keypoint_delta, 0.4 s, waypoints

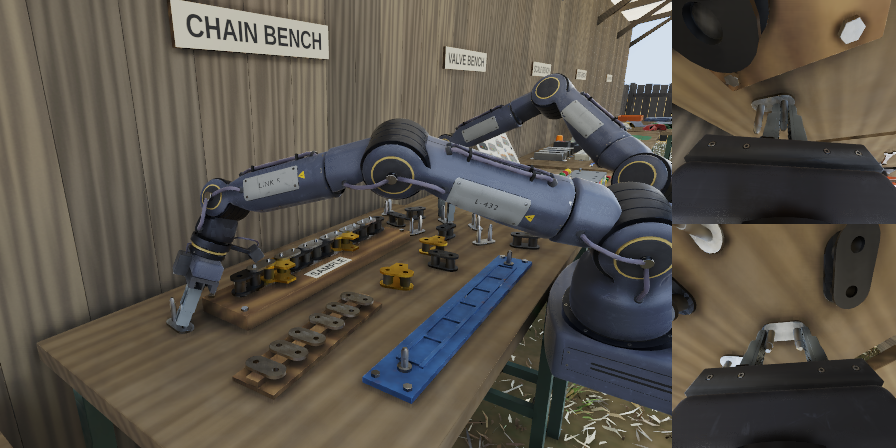R 343 373 1341, 0 100 0, -23 0 97, 48. L -281 370 697, -39 90 -18, 41 0 -91, 10. Base. Camera 397, -1 28 96, 100 2 0

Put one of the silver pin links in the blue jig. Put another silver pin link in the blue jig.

R499467489499501511503501492 L508469498499502510506502492 B500500500
